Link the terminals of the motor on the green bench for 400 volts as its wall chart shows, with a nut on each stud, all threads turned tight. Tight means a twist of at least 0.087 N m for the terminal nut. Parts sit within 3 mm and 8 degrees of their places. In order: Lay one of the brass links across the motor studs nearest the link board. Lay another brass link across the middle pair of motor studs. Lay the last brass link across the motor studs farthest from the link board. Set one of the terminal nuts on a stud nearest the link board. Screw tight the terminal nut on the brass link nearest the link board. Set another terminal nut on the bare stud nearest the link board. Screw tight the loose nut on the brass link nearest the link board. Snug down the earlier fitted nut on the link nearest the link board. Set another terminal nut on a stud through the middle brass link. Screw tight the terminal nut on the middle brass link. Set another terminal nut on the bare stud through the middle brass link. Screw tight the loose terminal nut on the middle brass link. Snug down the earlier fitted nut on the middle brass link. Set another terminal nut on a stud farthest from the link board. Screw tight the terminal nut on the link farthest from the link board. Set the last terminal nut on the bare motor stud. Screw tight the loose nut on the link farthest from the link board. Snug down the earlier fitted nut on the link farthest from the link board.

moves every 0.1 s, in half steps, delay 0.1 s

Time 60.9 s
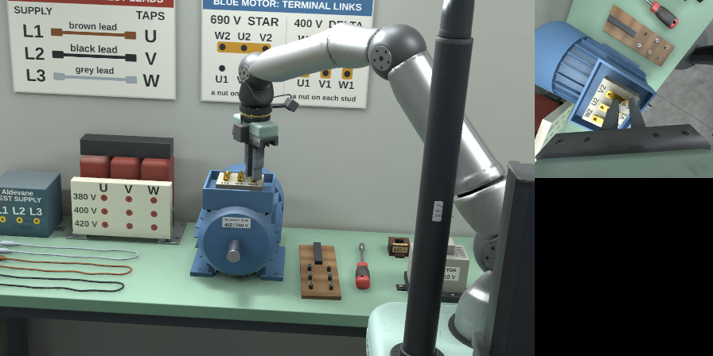C519 R501642650500600500573500431017e564560590

R500500500500400500500e511500512
R500500500500422500483
R499500498500456500500
hold
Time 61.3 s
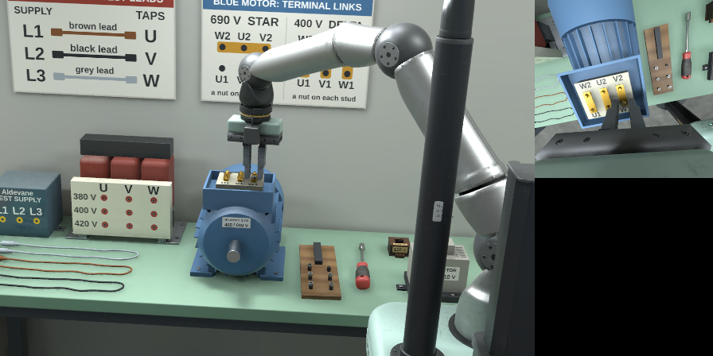C519 R501642650500600500600500493009e567560592

hold
R500500500500508500500
R500500500500550500500
R500500500500594500500
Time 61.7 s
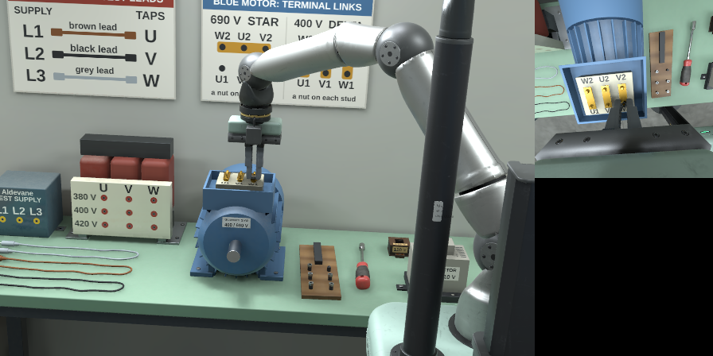C519 R501642650500600500599500487009e566560591

R500500500500612500500
R500500500500616500500e479502479
R500500500500618500500
R500500500500616500500
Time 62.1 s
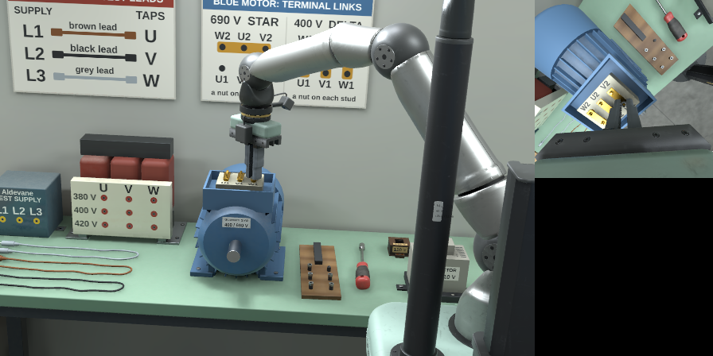C519 R501642650500600500545500411009e562560587

R500500500500616500500
R500500500500616500500
R500500500500616500500e477508479
R500500500500616500500
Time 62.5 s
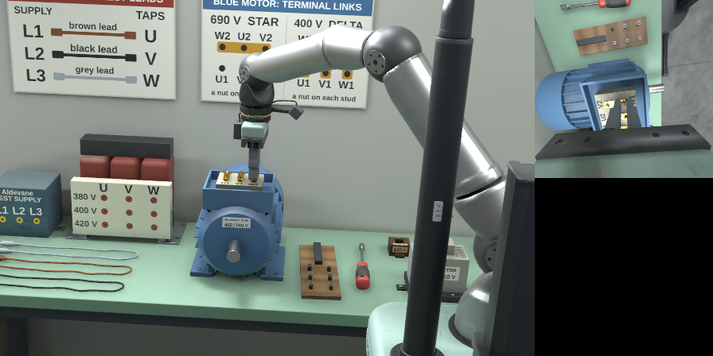C519 R501642650499600500469500405009e558561583

R500500500500616500500
R500500500500616500500
R500500500500618500500e477510481
R500500500500618500500
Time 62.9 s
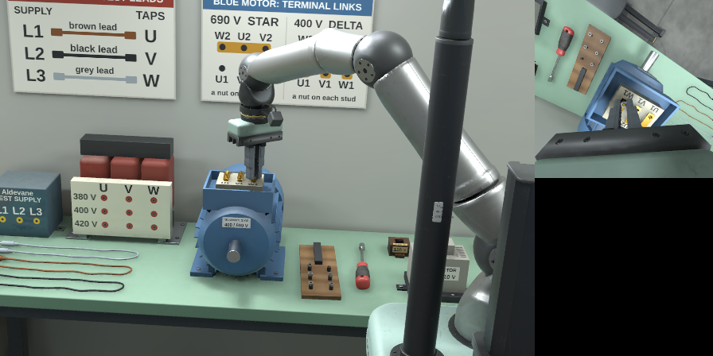C519 R501642650500600500406500465009e554563579

R500500500500616500500
R500500500500616500500
R500500500500616500500e475514480
R500500500500616500500
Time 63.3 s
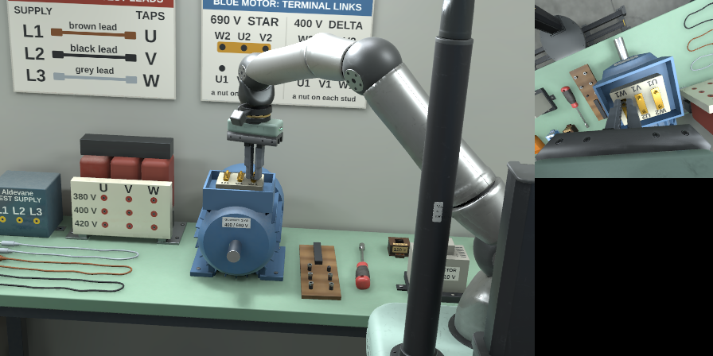C519 R501642650500600500415500552009e549566575

R500500500500616500500
R500500500500616500500e474520482
R500500500500616500500
R500500500500614500500
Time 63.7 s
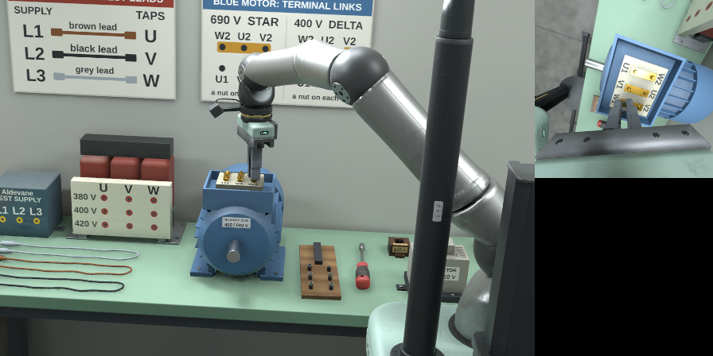C519 R501642650500600500487500599009e543570571

R500500500500600500500
R500500500500578500510
R500498500500544500508
hold
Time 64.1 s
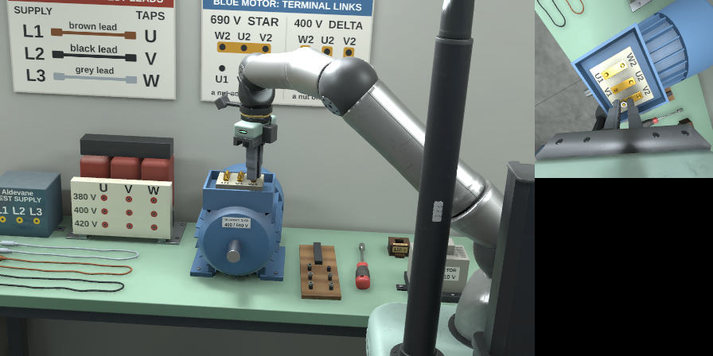C519 R501642650500600500554500584017e540572569

hold
hold
hold
hold
R500500500500450500500e503496503
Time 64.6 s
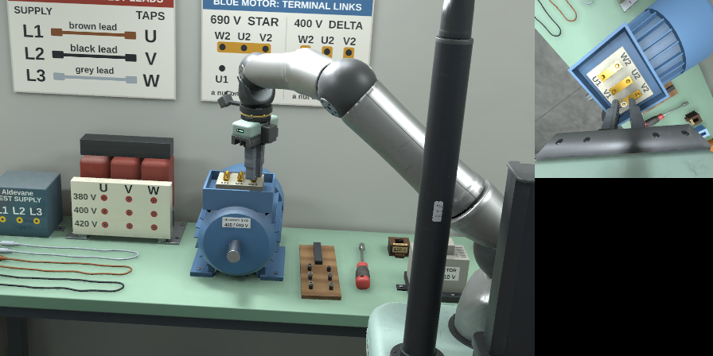C519 R501642650500600500550500587017e540572569

R500498500500400500500
R499498502502386501500
R499500502502384501500
R500500500500384500500
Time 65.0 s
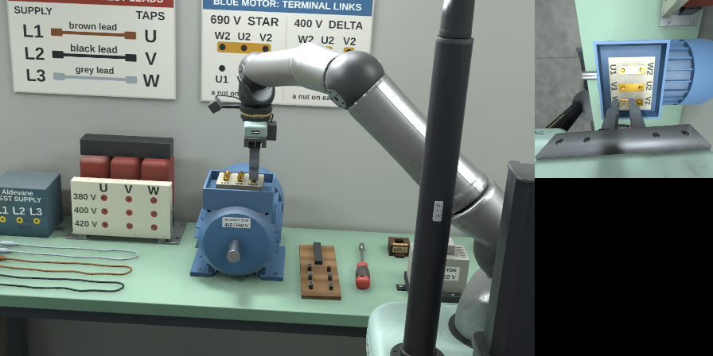C519 R501642650500600500475500597017e545568572

R500500500500384500500e521486514
R500500500500384500500
R501500498500382500500
R502498501500384500500
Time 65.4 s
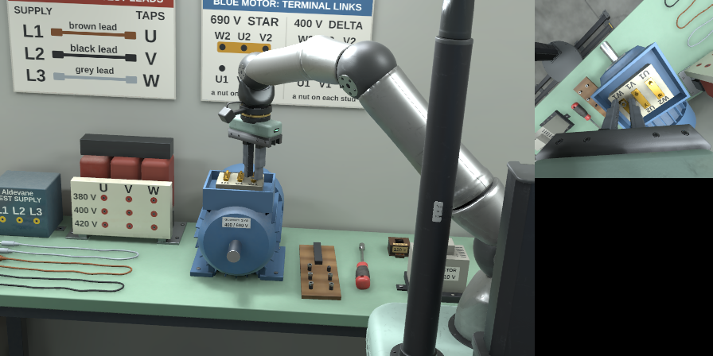C519 R501642650500600500409500541017e550565576

R500498500500384500500
R498500499500384500500e516492515
R500500500500384500500
R500502500500384500500
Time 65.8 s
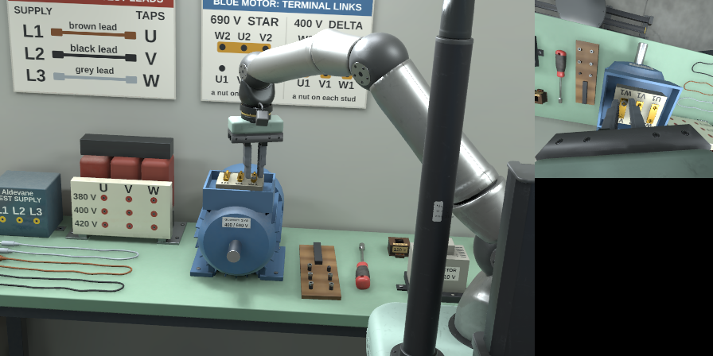C519 R501642650500600500411500454017e555562580

R500500500500384500500
R500500500500382500500
R500500500500384500500
R500500500500384500500e515496513
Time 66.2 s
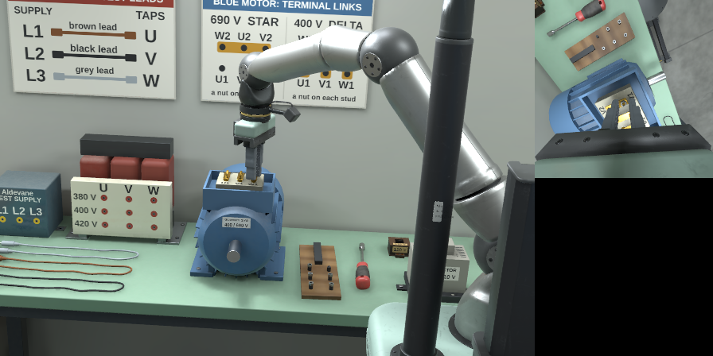C519 R501642650500600500492500400017e560561585

R500500500500384500500
R500500500500384500500
R502500501500384500500
R500500500500384500500
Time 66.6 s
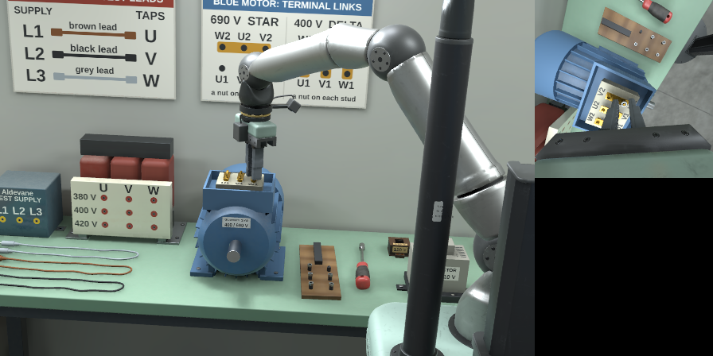C519 R502642650500600500565500424017e564560588

R498502499500386500500e513498514
R500502500500400500500
R501502498500422500483
R501500502500456500500
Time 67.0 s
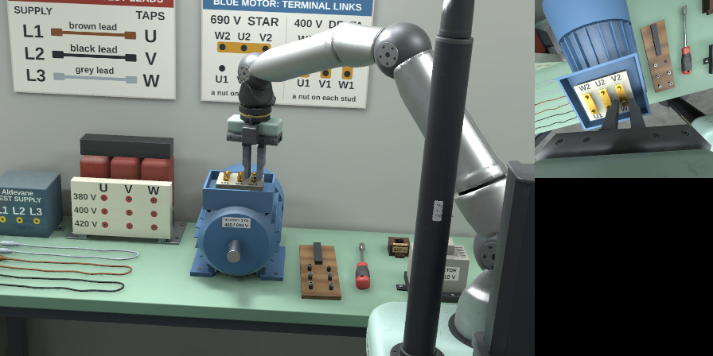C519 R501642650500600500599499489015e566560592

R500500500
R500500500
R500500500500508500500
R500500500500548500500
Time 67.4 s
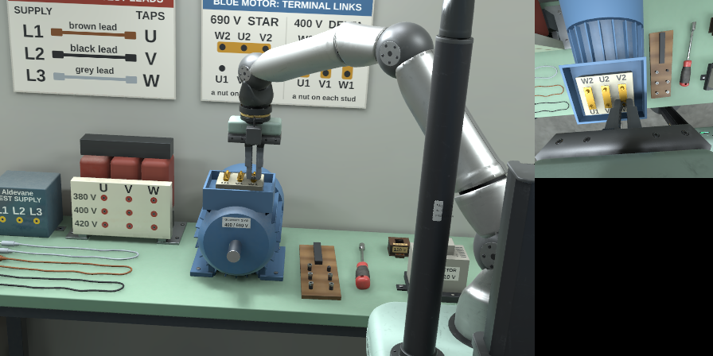C519 R501642650500600500600500493009e567560592

R500500500500592500500
R500500500500610500500e482502478
R500500500500612500500
R500500500500612500500
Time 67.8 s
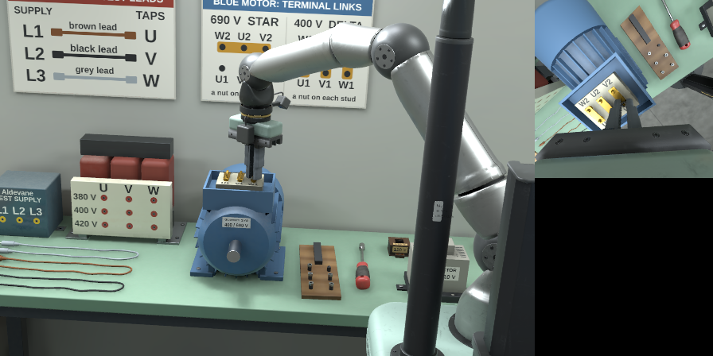C519 R501642650500600500566500425009e563560588

R500500500500612500500
R500500500500614500500
R500500500500614500500e479504479
R500500500500612500500
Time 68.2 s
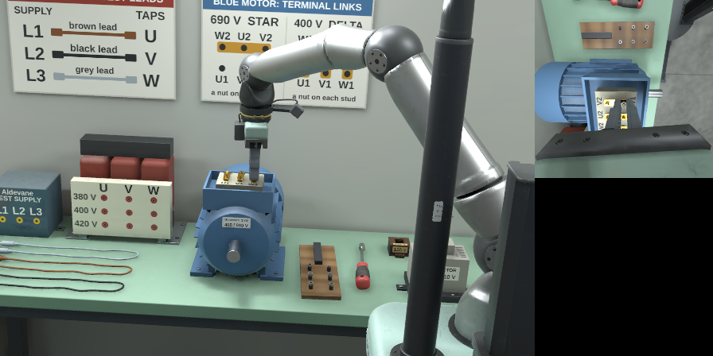C519 R501642650499600500484500401009e560561584

R500500500500612500500
R499500502500614500500
R499500502500614500500
R499500502500612500500e475510480
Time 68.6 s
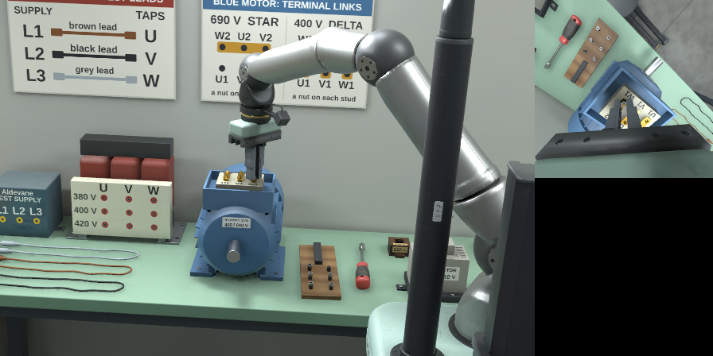C519 R501642650500600500409500458009e556562581

R499500502500612500500
R499500502500614500500
R499498502500614500500
R499498502500612500500e477514481
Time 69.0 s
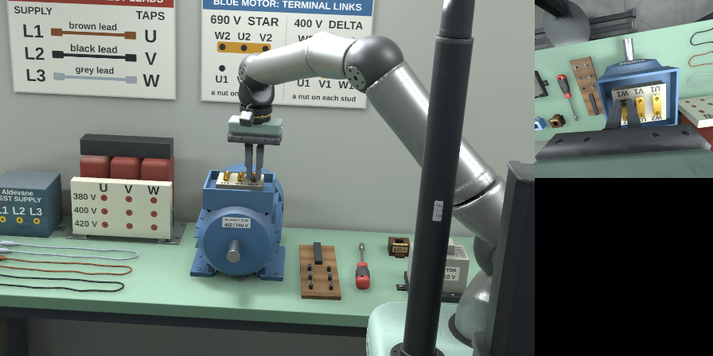C519 R501642650500600500405500532009e551564577

R500498500500612500500
R500498500501614498500
R500498500501610498500
R500498500502596501500
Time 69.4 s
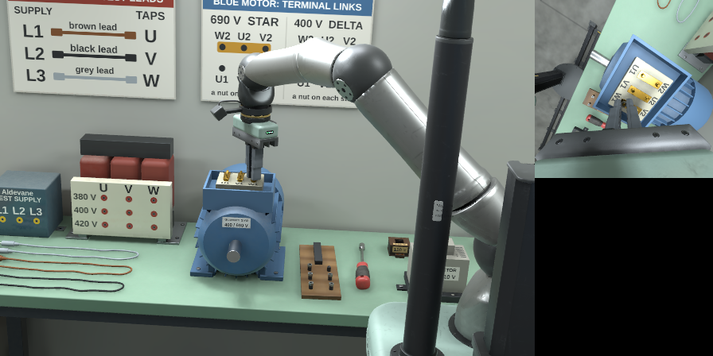C519 R501642650500600500463501593009e546568573

R500498500502578501500e481516486
R500498500500566500500
R500498500500556500500
R500498500500550500500
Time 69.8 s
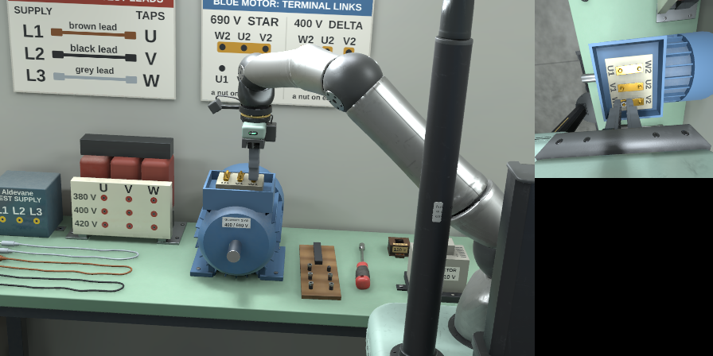C519 R501642650500600500515500599009e542571570

R500498500500546500500
R500498500500542500500
R500498500500538500500
R500498500500534500500
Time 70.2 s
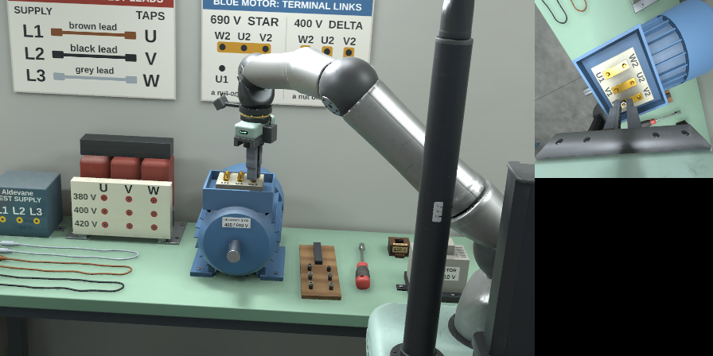C519 R501642650500600500545500589009e541572569

R502498501500528500500
R502498501500516500500
R500498500500506500500
hold
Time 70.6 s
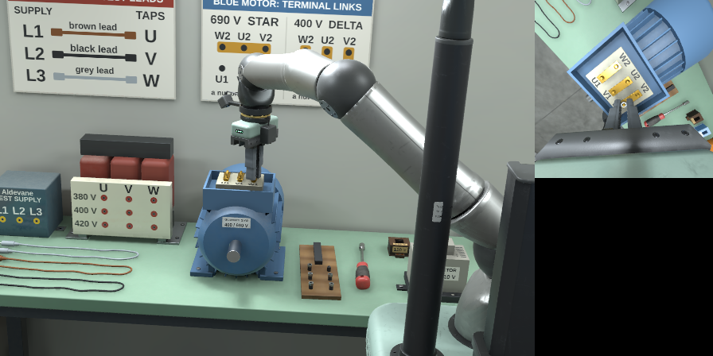C519 R501642650500600500557500582010e540573569

hold
R500498500500502500510
R500498500500502500507
hold
R500498500500500500500
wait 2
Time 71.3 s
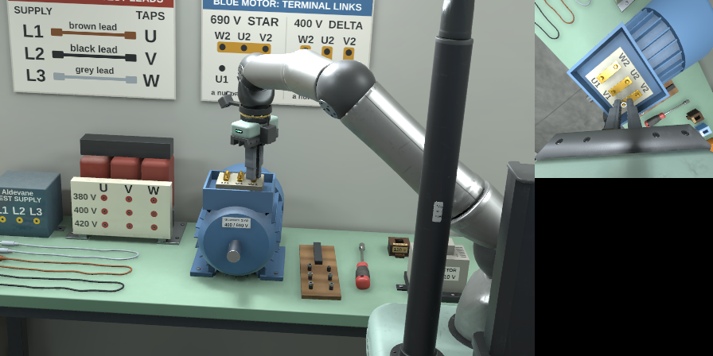C519 R501642650500600500557500582017e540573569

hold
hold
R506484500498492499500
R516468501499478498500e510488501
R541472502498450493500e519478499
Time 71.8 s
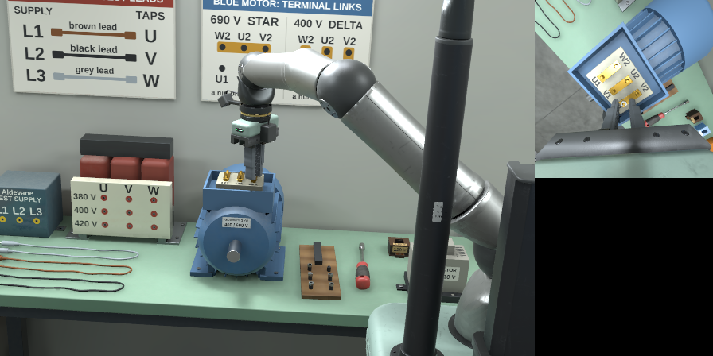C519 R502640650501600499553500585017e541571569

R560486501497424491503e529468500
R572504503497408489500
R570520502500398487500
R562532502502394486500
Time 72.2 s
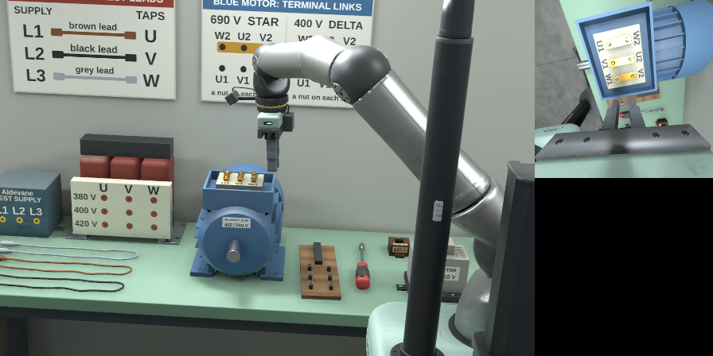C519 R516638651508600501495500600017e549564569

R556538502506394487500
R548542500508394488500
R542546500510394488500e542468485
R535552502511394491500e544470492
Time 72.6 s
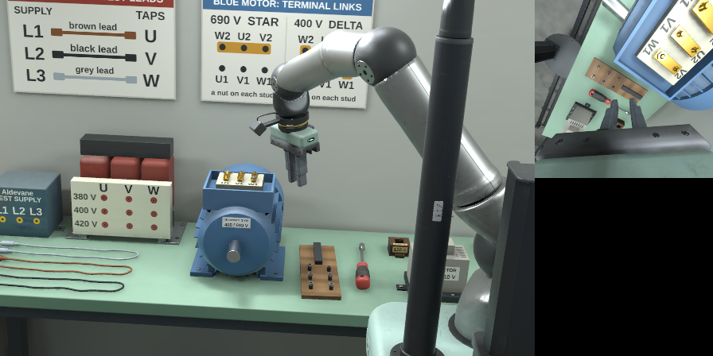C519 R528647651512598515424500565020e558556566

R529556500512396495500
R525560501513396498500
R518562501515398500500
R512556501512412503500
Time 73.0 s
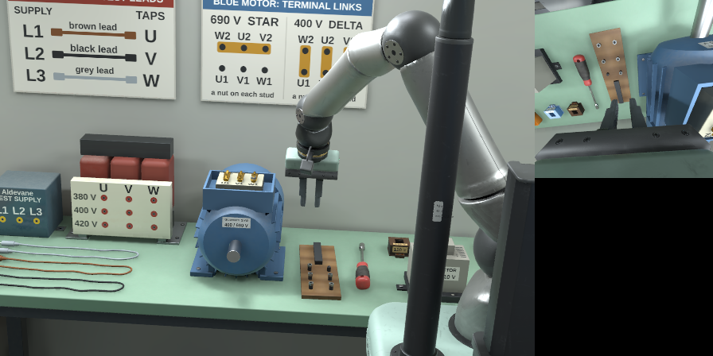C519 R534661651497596529401500489020e570550571

R508548500509426505500
R506546500507432504500e545500561
R504548501507438504500e541508566
R504552501505442506500e546516578
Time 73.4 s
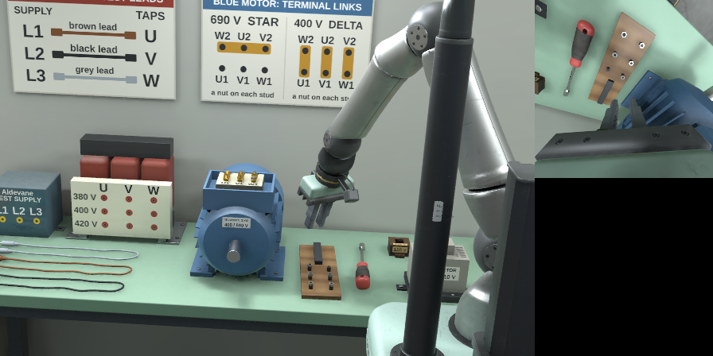C519 R536672651477593528422500437020e580550584

R504554501505444506500e554524587
R502550501505458506500
R500544500501480502500
R498534499
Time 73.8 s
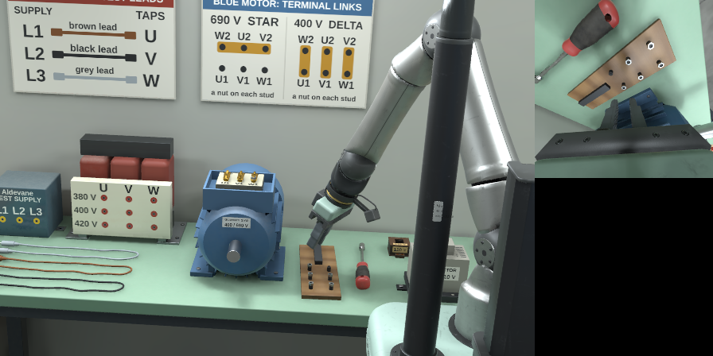C519 R537683651466592521448500415020e589555601

R498524499
R502516501
R500510500
R500506500
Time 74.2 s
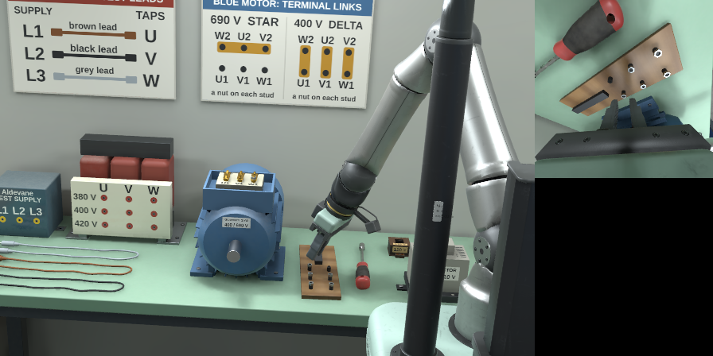C519 R536689651465592520449500414020e590558605

hold
hold
hold
R495514503
R492528506
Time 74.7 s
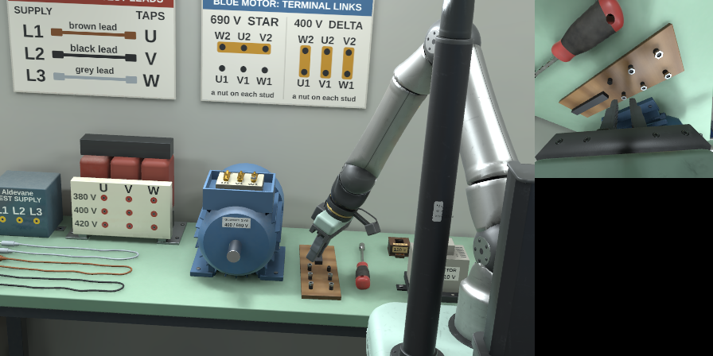C519 R536689651465592521449500414020e590559606

R492526506
R494516505
R495510503
R498508501
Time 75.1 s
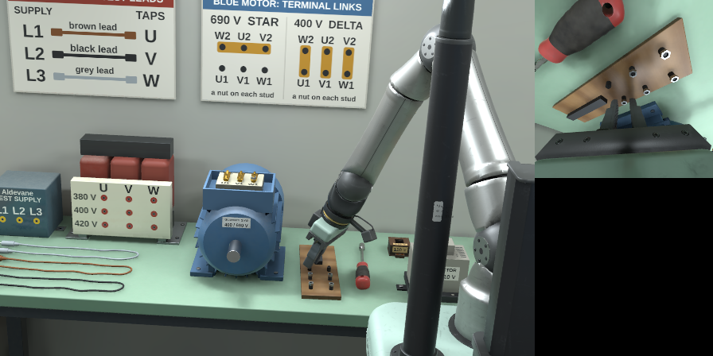C519 R535694652465592520449500414020e589562610

hold
hold
R500500500500502500480
hold
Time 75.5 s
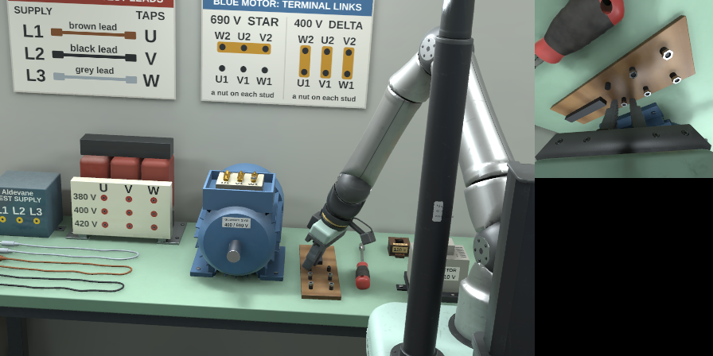C519 R534695652466592521448500414020e589563611

hold
hold
hold
hold
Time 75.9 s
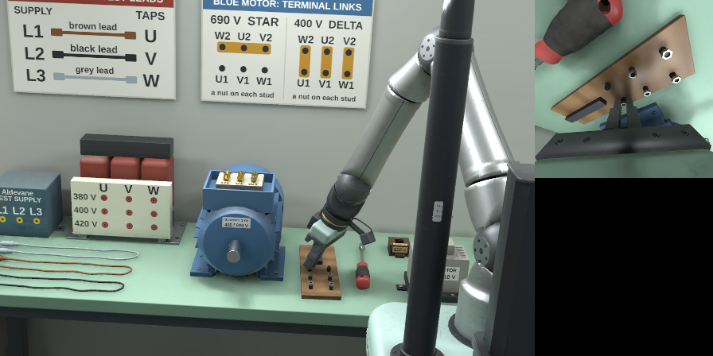C519 R534695652466592521448500415009e589563610

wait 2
R499478502
R498450501
R496418499500498500500
R496396499500496500500
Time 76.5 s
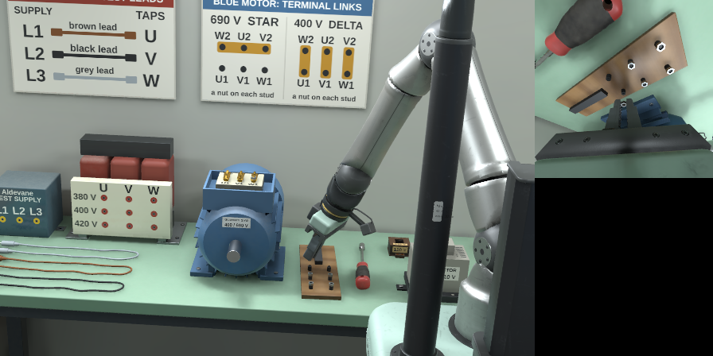C519 R534684653465591521449500414009e587556601

R489380501500494500500
R478376504500492500500
R465380506500492500500
R450386508500494500500
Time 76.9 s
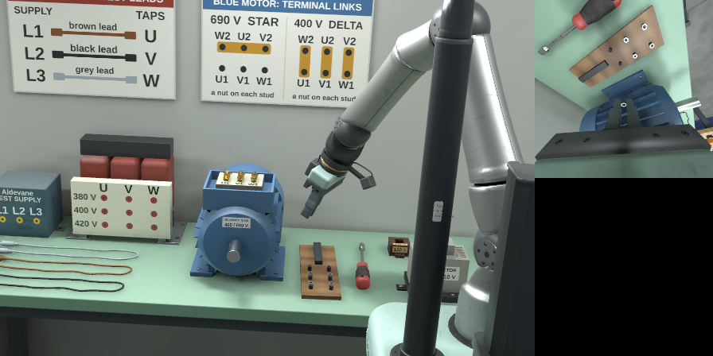C519 R529657653464591519453500412009e589547583

R432396511501494498500e484494470
R417410513500494500500
R411436513500494500500
R416460515500494500500
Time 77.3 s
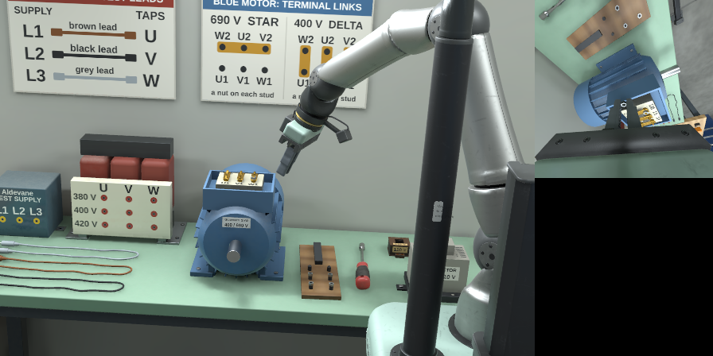C519 R510636656464592517458500409009e584547580

R434488512
R458510508
R479518502
R492518500
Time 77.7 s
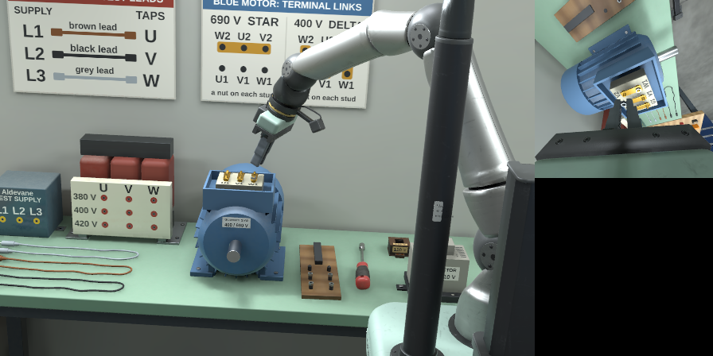C519 R502637657464592517459500409009e578551583

R498512499
R500508500
hold
R500502500
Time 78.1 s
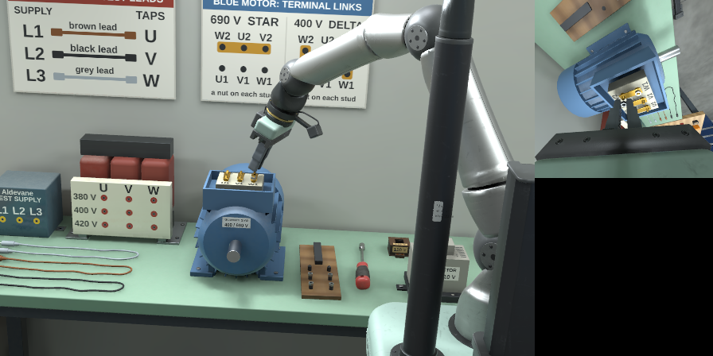C519 R501639657463592517459500409009e577551584

hold
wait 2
R502504501
R502508501
R499508502
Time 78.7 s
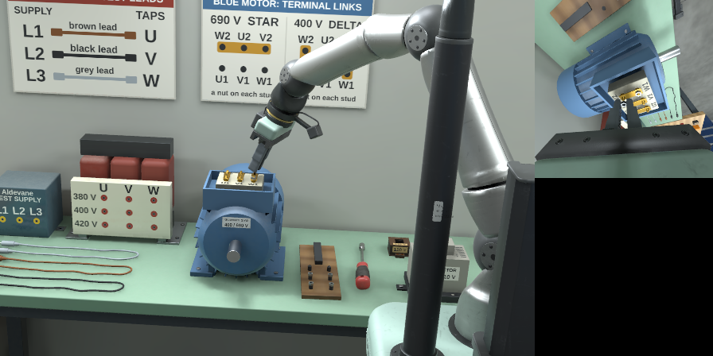C519 R502640657463592517459500409009e577551584

R499506502
R500504500
R500504500
hold
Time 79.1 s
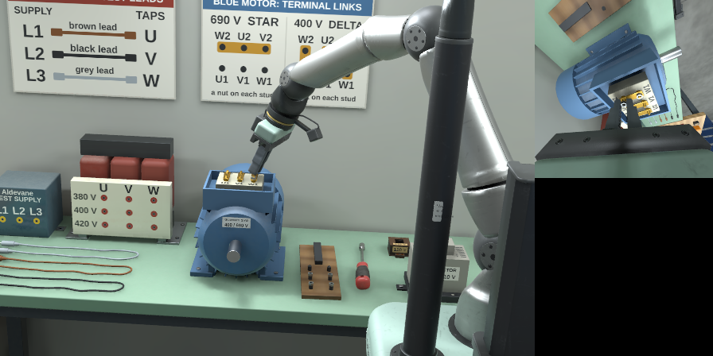C519 R501641658463592517459500409009e577552585

hold
hold
R500502500500514500500
R500502500500532500500
R500502500500548500500
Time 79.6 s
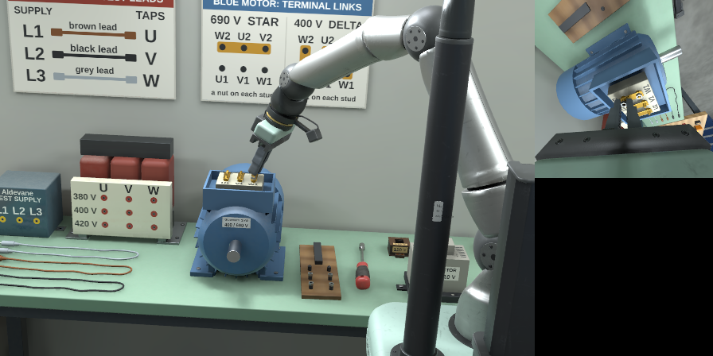C519 R501641658466592521448500415009e575551582

R500502500500558500500
R500502500500562500500e460506459
R500502500499564502500
R500502500499558502500
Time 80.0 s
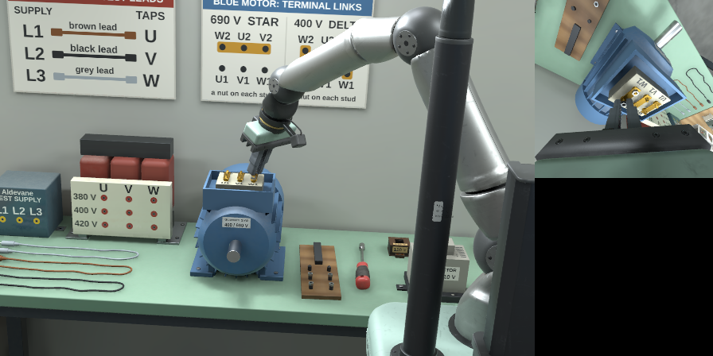C519 R502641658479591535415500447009e567552574

R500500500500550500500
R500500500498538499500
R500500500498524501510
R500500500499512502508
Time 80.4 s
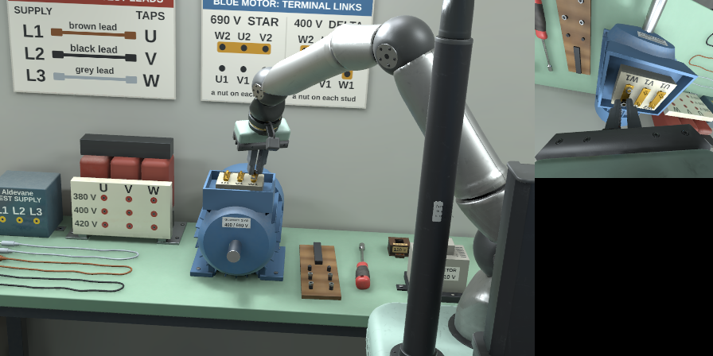C519 R502641658490592539403500474019e561555570

hold
hold
R500500500499498498500
R500498500496488493500
